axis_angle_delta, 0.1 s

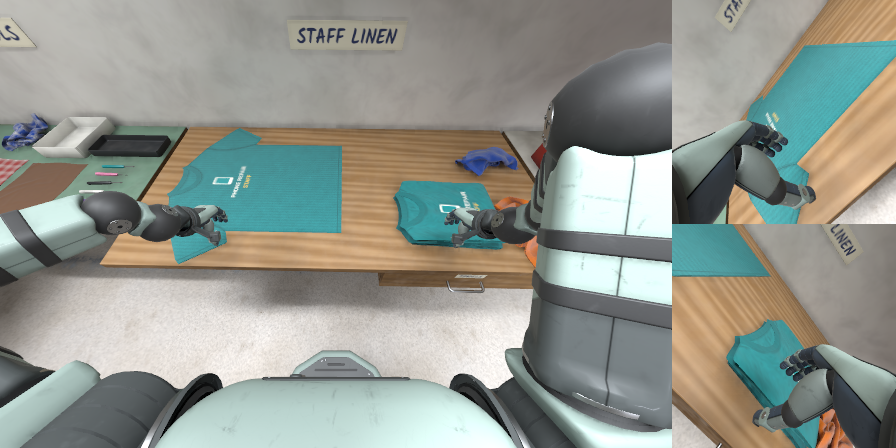R 466 -319 961, 0 0 -100, 100 0 0, 61, tips 13 3 105, 18 76 106, 3 76 105, -10 77 102. L 470 320 966, 1 0 -100, -100 0 -1, 62, tips 13 -2 104, 18 -76 105, 3 -77 105, -10 -77 102. Base. Head 0 55. Camera 127 2 1490, 57 0 -82, 0 -100 0

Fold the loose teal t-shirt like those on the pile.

right position: 0.0 0.0 0.0; rotation: 0.57 -0.82 0.02 0.1; gripper: 6.1; thumb: 0.0 0.0 0.0; index: 0.0 0.0 0.0; middle: 0.0 0.0 0.0; ring: 0.0 0.0 0.0
left position: 0.0 0.0 0.0; gripper: 6.2; thumb: 0.0 0.0 0.0; index: 0.0 0.0 0.0; middle: 0.0 0.0 0.0; ring: 0.0 -0.1 0.0
base: 1.8 5.6 -0.1
